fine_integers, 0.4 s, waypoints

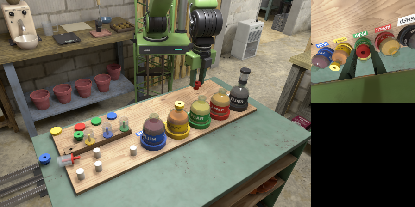R 844 96 161, -1 -1 -100, -47 88 0, 34. Base. Camera 1640 -140 638, -81 8 -58, 8 100 2
84364,9611,16108,7607,-30405,69,3399,0,0,0

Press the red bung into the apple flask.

84429,19091,16710,7634,-30461,59,14,-7,6,0
